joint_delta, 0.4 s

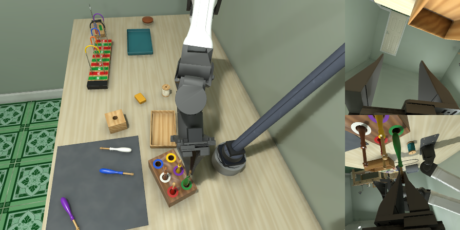R joints 70 -12 123 18 78 -9, 161 62 142, 7 78 -62, -100 9 1, 7. L joints -9 -48 164 -11 75 5, 352 298 126, 96 -11 -24, 8 99 -14, 75. Camera 270 249 634, -16 -58 -80, -98 19 6

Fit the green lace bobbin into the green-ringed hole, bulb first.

R501500514485502502493
